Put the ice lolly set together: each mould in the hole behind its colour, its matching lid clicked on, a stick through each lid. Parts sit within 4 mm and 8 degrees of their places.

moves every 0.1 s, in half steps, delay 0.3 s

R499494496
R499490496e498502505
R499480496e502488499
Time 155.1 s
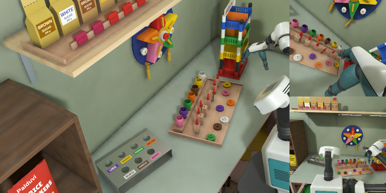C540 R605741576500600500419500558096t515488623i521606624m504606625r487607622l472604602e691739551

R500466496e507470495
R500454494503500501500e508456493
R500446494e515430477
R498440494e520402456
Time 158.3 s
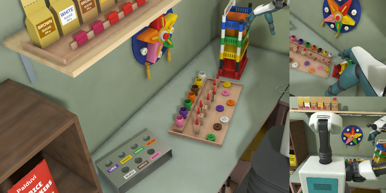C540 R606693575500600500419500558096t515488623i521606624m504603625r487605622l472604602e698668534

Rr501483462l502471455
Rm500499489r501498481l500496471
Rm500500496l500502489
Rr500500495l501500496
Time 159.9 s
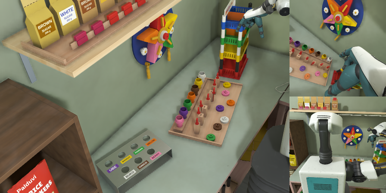C540 R597704588495600501416495553072t515488623i515605624m506544574r490540566l479539560e694679547

R464594547500500506500
R468600542500502506500e474614529
R475604535e476622522
R480604527500502504500e475606507
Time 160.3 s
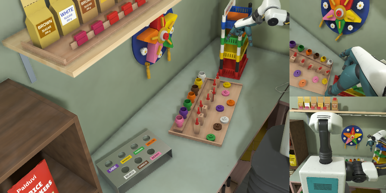C540 R589722599490599499415492551072t515488623i515605624m506544574r490540566l479539560e688695557

R484602521499504503500
R490594514
R494584507500504500500
R497574503500504500500
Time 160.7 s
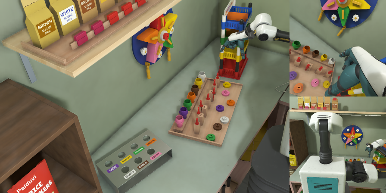C540 R585745606487599498416489553072t515488623i515605624m506544574r490540566l479539560e683718561

R500560500500504500500
R501542497
R501526497499502498500
hold
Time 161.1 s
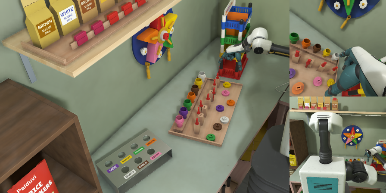C540 R584763608486599498417489555072t515488623i515605624m506544574r490540566l479539560e680734559

hold
hold
hold
hold
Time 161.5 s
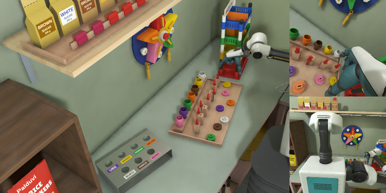C540 R584769608487599498418490556072t515488623i515605624m506544574r490540566l479539560e680739557

hold
R497494497
R496494495
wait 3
R499496498
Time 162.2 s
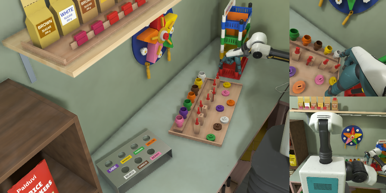C540 R584768608487599498418490556072t515488623i515605624m506544574r490540566l479539560e679740557

B501504504
B504515513
B507530526
B510543537
B511552545
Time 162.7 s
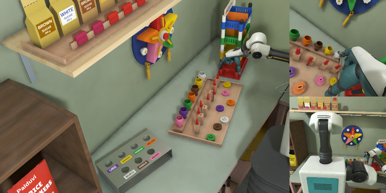C540 R582768607487599498417490555072t515488623i515605624m506544574r490540566l479539560e679739557

B512556549
B512557549
B511553546
B509543538
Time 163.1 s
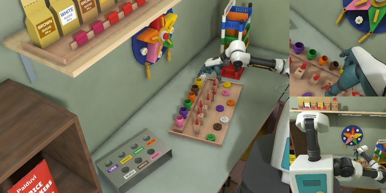C540 R549768587487599496411490545072t515488623i515605624m506544574r490540566l479539560e655740550

B507530527
B504515514
hold
hold
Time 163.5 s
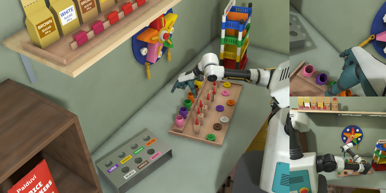C540 R516768562488599495406491534072t515488623i515605624m506544574r490540566l479539560e624739539

hold
hold
hold
hold
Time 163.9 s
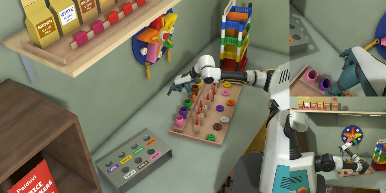C540 R514768561488599494406490533072t515488623i515605624m506544574r490540566l479539560e619739536

hold
hold
hold
R499496498
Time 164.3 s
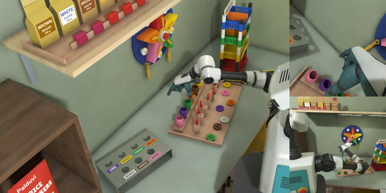C540 R513768560488599495406490532072t515488623i515605624m506544574r490540566l479539560e619740536

hold
R497510486501502497500t500511502i500483502
R493538470504504492500
R490554461505506490500t500513501i500486501
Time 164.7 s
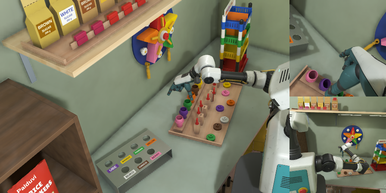C540 R513768560488599494406490533072t515488623i515605624m506544574r490540566l479539560e619740536

R487556460506506487500t500510500i500491500
R489554466506506487500t500509500i500497500
R491552471505506490500t500508500i500497500
R495536481504504492500t500502500i500496500l500500499
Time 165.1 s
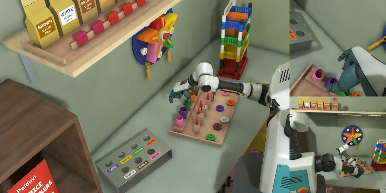C540 R512776555493600497407494535050t515501625i515588626m506544574r490540566l479539560e613753530

R498516490t500515499i501481498m500500498r500501498l500500498
Rt500502500i500499500m500499500r500501500l501500500
Ri500501500m500500501r500500501
Ri500509500l500500501
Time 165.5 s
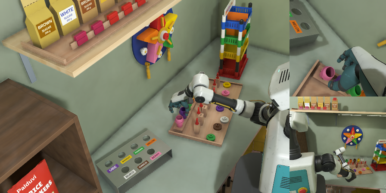C540 R511786550500600500408500538039t515509625i515582626m506544574r490540566l478539560e604769518

Rt500499500i499500500
R499508496t500504499i500495500
R500530494t500505499i500495500
R500540496t500505500i500495500
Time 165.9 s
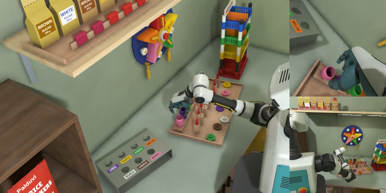C540 R511787550500600500408500538036t515511625i515581625m506544574r490540566l479539560e603770518

R500534496t500504500i500495500
R499518498t500504500i500495500
R499506498t500504500i500495500
Rt500504500i500495500
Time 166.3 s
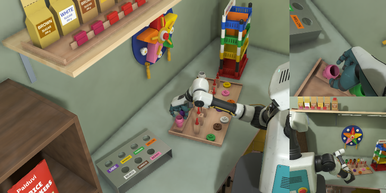C540 R511793550500600500408500538028t515517624i515575625m506544574r490540566l478539560e604772515

Rt500504500i500495500
R501474497t500502499i500497499
R501440497t500507499i501493498m500500498r500500498l501500498
R494414489500494500500t500512498i501488497m500500497r500500497
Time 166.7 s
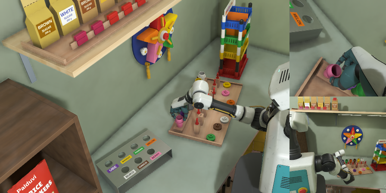C540 R511795550500600500408500538022t515520625i515570626m506544574r490540566l478539560e604774513

R485404476500486500500t501513497m500500497l501501497
R469410456500480500500t501513497i501487497m500500497r500500497
R454430438500478500500i502487497m500500497r500500497l501501497
R442452423500478500500m500500497r500500497
